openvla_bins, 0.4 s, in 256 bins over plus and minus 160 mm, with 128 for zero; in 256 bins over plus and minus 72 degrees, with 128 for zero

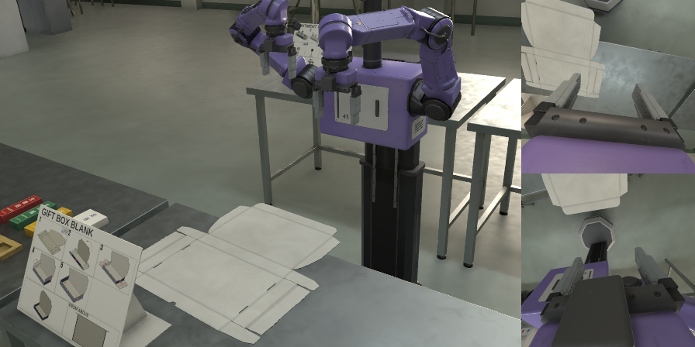R 58 -321 1784, 8 89 44, -78 -22 58, 94. L 194 -147 1426, 8 89 44, 78 22 -58, 94. Base. Camera 1776, -8 -89 -44

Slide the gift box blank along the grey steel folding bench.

128 128 128 128 128 128 255 128 128 128 128 128 128 255 142 128 128
